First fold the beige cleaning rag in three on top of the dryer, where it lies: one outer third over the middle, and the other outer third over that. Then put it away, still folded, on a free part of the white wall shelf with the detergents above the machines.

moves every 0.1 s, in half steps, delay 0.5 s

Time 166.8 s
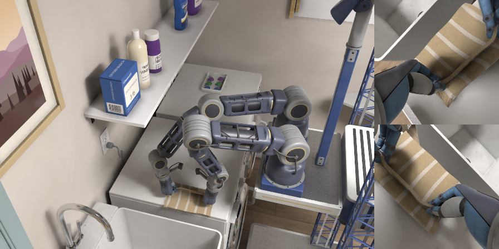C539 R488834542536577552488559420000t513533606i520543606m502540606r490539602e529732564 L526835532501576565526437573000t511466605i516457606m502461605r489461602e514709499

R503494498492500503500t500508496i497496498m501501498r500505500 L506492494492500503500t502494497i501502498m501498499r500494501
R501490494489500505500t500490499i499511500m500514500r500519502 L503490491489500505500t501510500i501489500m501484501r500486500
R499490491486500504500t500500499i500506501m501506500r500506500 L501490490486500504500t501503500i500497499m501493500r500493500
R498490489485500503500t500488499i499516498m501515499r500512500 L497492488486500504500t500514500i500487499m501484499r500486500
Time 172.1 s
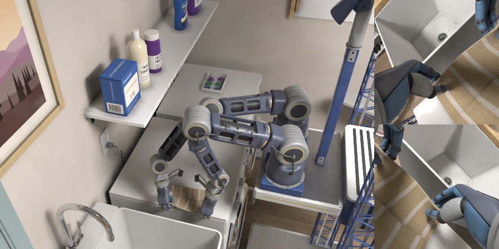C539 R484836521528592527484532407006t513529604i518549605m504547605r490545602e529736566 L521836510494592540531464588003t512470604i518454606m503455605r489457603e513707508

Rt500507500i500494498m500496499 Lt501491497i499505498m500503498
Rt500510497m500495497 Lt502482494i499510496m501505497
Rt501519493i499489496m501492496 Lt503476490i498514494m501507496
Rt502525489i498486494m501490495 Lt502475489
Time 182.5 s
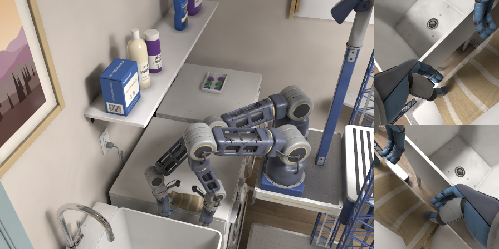C539 R485839519536579549488556418019t513524604i518554605m503555605r490554602e533749548 L521839508500579562527440576018t513476604i518446605m503444605r489446602e516709486

R502498503 L504498502
L505500504
hold
R504500502
Lt500500499
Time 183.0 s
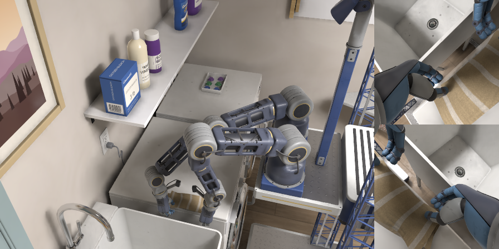C539 R485839519536579549488556418019t513523604i518555605m503555605r490555602e533748548 L521839508500579562527440576019t513477605i518445606m503445605r489445603e516709486

Rt499501500
R503496501t499498500i500502500m500503500r500502500 L502496499t500503499i500497499m500498500r500497500
R502490499497500502500 L501490497498500501500i500497500
R501484497495500503500t500494500i500504500m500505500r500505500 L501484497494500502500t500505500i500495500m500496500r500495500
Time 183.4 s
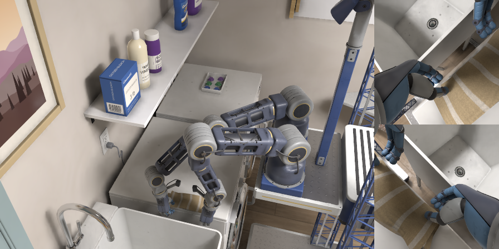C539 R485839519536579549488556418019t513523604i518555605m503555605r490555602e533748549 L521840508500579562527440576019t513476605i518445606m503445605r489445603e515709486

R501480497492500503500t500496500 L502482499492500503500
R503482501492500503500t501495500i500505500m500505500r500505500 L502482503492500503500t500504501i500495500m500495500r500495500
R506486506494500502500m500503500 L504486507494500502500
R506494508 L505494511i500498500
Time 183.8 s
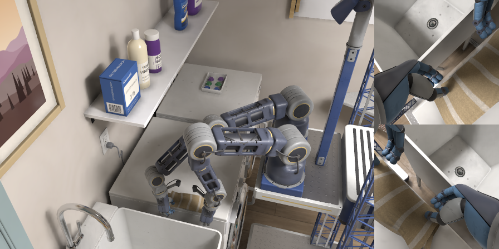C539 R485839519535580549488556418021t512523604i518556605m503556605r490556602e532746549 L521839508500579562527440576021t513478604i518444605m503444605r489443603e516708487

R505502511498500501500t500499500 L505502511t500501500
R506508508 L505508511
R503512505 L503514508
R503516501 L501516502
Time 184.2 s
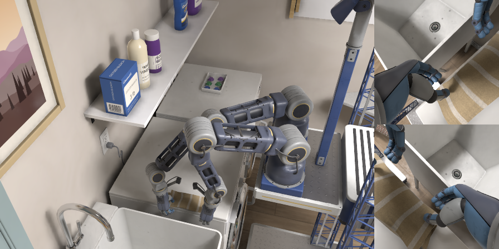C539 R486836519534583545487551415032t513517604i518562605m503562605r489562602e531740553 L522836508499582557528445579032t513483605i518438605m503438605r489437603e516705493

R502514499 L502514499
R502508499 L502510499
R502506499 L502506499
R501504497502500499500t500504500m500499500r500494500 L501502494t500496500i500502500r500506500
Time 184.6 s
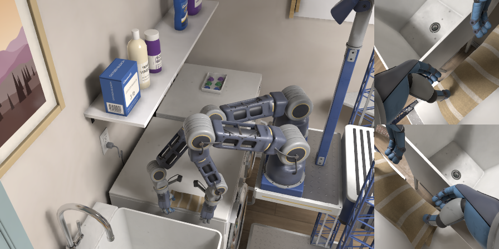C539 R486837521533583544486550415034t513516604i518562605m503562605r489563602e530740554 L522838510499582557528445579034t512484605i518437605m503437605r489437603e514707495

R502502496506500498500t500511498i500496499m500497499 L500500493504500499500t501489498i500505499m500502499
R502500496508500497500t499506500i500496500m500495500r500496500 L500500493508500497500t500494500i500505500m500505500
R501500494508500497500t499500500 L499498491508500497500t500499500
R499500496506500498500i500497501m500496500r500498500 L500498493508500497500i500504500m500504501r500503500
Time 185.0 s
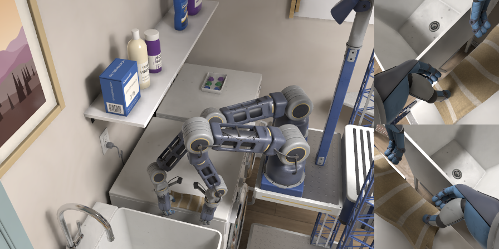C539 R486840520534583544486551415035t513515605i518562605m503562605r489563602e531743553 L522840510499582557528445579035t513485605i518437605m503437605r489437603e514710494

R501498497506500498500i500497501m500497500 L501496494506500498500t500497499i500501500m500499500r500504500
R501496497t500504500i499500500m500499500r500496500 L501496497t500491498i500503499m500501499r500504500
R502496499t500512498i500497499m500498499r500496500 Lt500494500i500501500m500503500r500500499
Rt500507500i500498500m500499500r500501500
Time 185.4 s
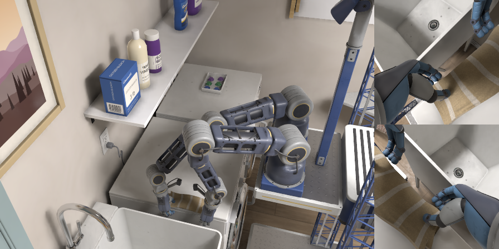C539 R486840519535580548487555418030t513516605i518559605m503558605r489558602e532747549 L522840509500579561527441576029t513484605i518442605m503441605r489442603e515710488

Rt500502500i501500500r500499500 Lt500499500i500501500m500499500r500502500
Rt500508498i500496499m500498499r500497500 Lt500489497i500507498m500502499r500505500
Rt500502500i500499500m500501500r500499500 Lt500495499i500502500m500502500
R504498502503500501500t500507499i500497500m500499500r500497500 L503498501503500501500t500498501m500503501r500499500
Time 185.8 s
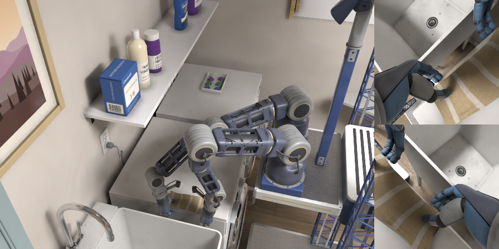C539 R485840519536578551488558419025t513519605i517557605m503556605r489554602e533750547 L521840508501578563526439575021t513478604i518445605m503443605r489446602e516709485

R504498502506500498500t500503499i500501500m500500501 L504498502506500498500t500496499i500500501m500501500r500501500
R503494505506500498500t500509498i500497499m500498500r500497500 L503496505506500498500t500497500i500503500m500504500r500505500
R503492505t499504500i500496500m500495500r500495500 L504492507t499496500i500504500m500505500r500505500
R502490503i500497501r500495500 L503490505i500505500r500505500
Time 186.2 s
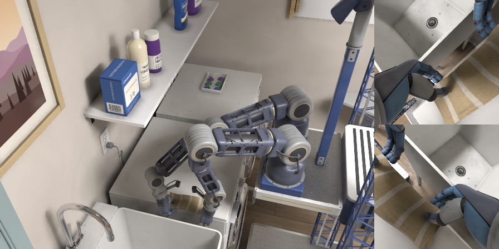C539 R485839519536578551488558419020t513522604i518554605m503554604r489552602e533750547 L521840508501578563526439575016t513475604i518449604m503445605r489449602e516709485

R502488503497500502500t500502501i500497501m500495500r500494500 L503488505498500501500t499497500i500504500m500505500r500501500
R503484505494500502500t500503500i500495500m500495500r500494500 L503486505496500501500t500496500i500505500m500501500
R503484505t500504500i500494500m500495500r500499499 L503484505496500501500t500495500i500505500
R503484505497500502500t500505500i500494500m500500499 L503484505496500501500t500495500i500506500
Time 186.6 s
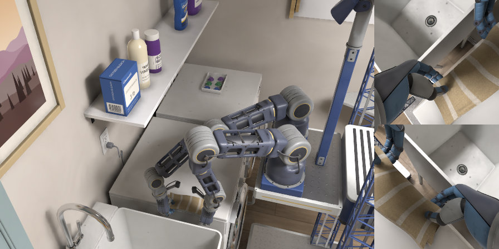C539 R485839520536576553488561421014t513526603i518552605m503553605r489550602e534750546 L522839509501575566526436572012t513473604i518449605m503448605r489452602e517709482

R503484505497500502500t500505500i500493499 L503484505496500501500t500494500i500507499
R502484503496500501500t500506500i500492498m500502500 L502486503497500502500t500493500i500507498
R504490502t500507500i500492498 L503490501t500492499
R501492502i499495498 L503492501t501489496i499508497m500504499r500501499
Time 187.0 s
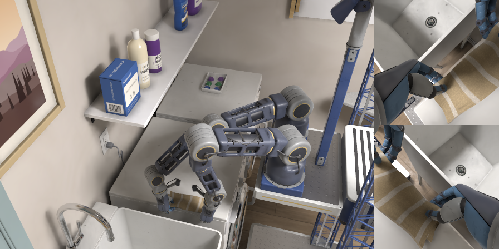C539 R486836520536578551488558420007t513529604i518547606m503548606r489547604e532744549 L522836509501577564526438574006t513470605i518454606m503449607r489452603e517706485

Rt501513496i498491497m500497499r500499500 Lt501482493i498513495m500507498r500502499
Rt502521492i498487495m500494498r501498499 Lt502476489i497517493m500508497r501503499
Rt503525489i498483493m500493498r501497499
Lt502476490
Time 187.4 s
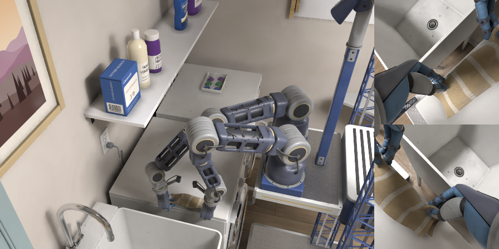C539 R486833521535580549488556418004t512530606i519544606m503548605r489546602e531740551 L522834510500578562527440575002t513468606i519456606m503451606r489453602e517703488

hold
Ri498483493m501495498
hold
hold
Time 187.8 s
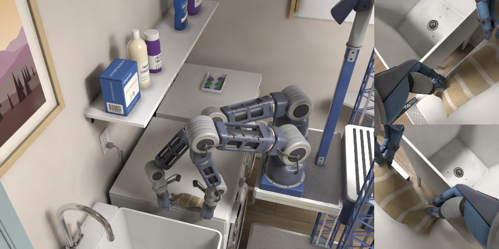C539 R486833521535580549488556418000t512532606i519544606m503546605r490544602e531739551 L522833510500578562527440575000t512467605i519456606m503456604r490456601e517703488

R503500501 L503502501
R501504502 L503506501t503477490
R500508500t502518493i499489496m500498499r500502500 L502508499t502484493i499511495m501501499r499498500
R501508497t501507497i500497498m500501500r499504501 L502508496t501494497i499503498m501498500r499497501
R501508494t501494499i500510500m500508500r500509501 L502508496t501508499i499490500m500491501r499490501
R501510494t501499499i499506499m500503500r500504501 L499508496t500505500i498495499m500495501r500495501
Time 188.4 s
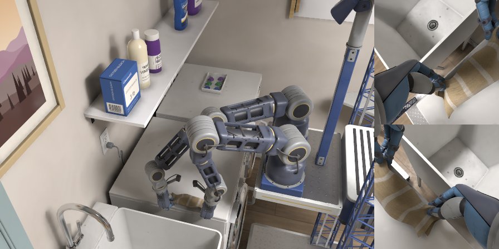C539 R486833521535580549488556418000t512532606i518544606m504545605r490543601e531740551 L522833510500578562527440575000t512467605i518456606m503456604r490456601e517703488

R502506496t501490499i499515498m500509500r500509500 L499508496t500513500i499489499m500489501r500491500
R502502496t500495500i500506499m500503500r500504500 L499506496t500506500i500495499m500495500r500496500
R501502494t500492500i500508500m500508500r500508500 L499502496t500508500i500493500m500493500r500493500
R501502494t500494500r500506500 L499500496i500496500m500496500r500495500
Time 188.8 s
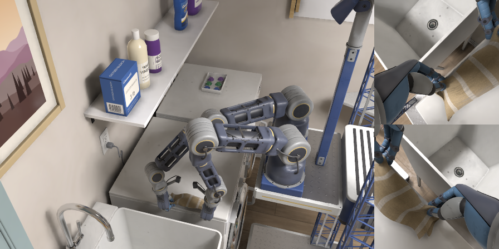C539 R485836520535579549488556418004t512531605i518546607m504548605r490548602e532743550 L522836509500578562527440575002t513467604i518453606m504453605r489452602e517705487

R502498496498500501500t500494500i500505500m500506500r500506500 L499498496498500501500t500505500i500495500m500495500r500495500
R502492496497500502500t500495500i500504500m500505500r500505500 L499494496496500501500t500505500i500495500m500495500r500495500
R501484494492500503500t500496500i500504500m500504500r500504500 L501486497492500503500t500505500i500496500m500496500r500496500
R502480496488500503500t500495500i500505500m500505500r500505500 L502480499488500503500t500505500i500495500m500495500r500495500
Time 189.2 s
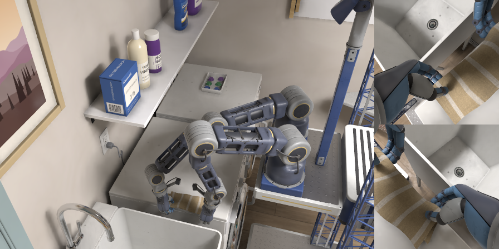C539 R485837519535579549488556418022t513522604i518558605m504557605r490557602e532745549 L521837508500578562527440575023t513478604i517443605m503443605r489443602e516707486

R503472501482500505500t500495500i500504500m500504500r500505500 L503472501482500505500t500505500i500496500m500496500r500496500
R503468505476500507500r500503500 L502468503474500508500r500497500
R505468511471500510500 L504470509471500510500
R509472513466500510500 L507474514466500510500
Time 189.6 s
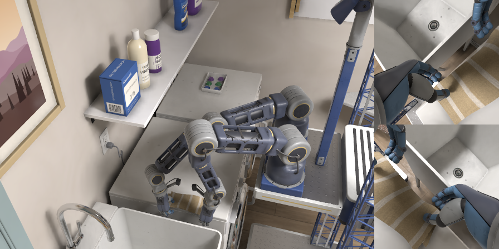C539 R485836518534581547487554417033t513517604i518562605m503562605r490563602e532743550 L521836507500580560527443577033t512483604i517438605m503438605r489437602e516705488

R510476519463500510500 L509478521464500511500
R509482525463500510500 L509482525464500511500e527508650
R510486529466500510500 L509486528465498509500e542512654
R511488531466500510500 L511488531465498509500e554520647
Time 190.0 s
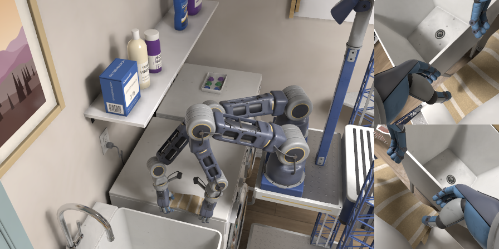C539 R485830518529591529484534407041t513512604i518566605m503566605r490567602e529732561 L521830507494591542530462587041t512488604i517434605m503434605r489433602e516700507

R511490531463500510500 L511490531464500511500
R513492530465500509500 L511492531464500511500
R512494528466500510500 L511494531464500511500
R510496527466500510500 L512496528466500510500
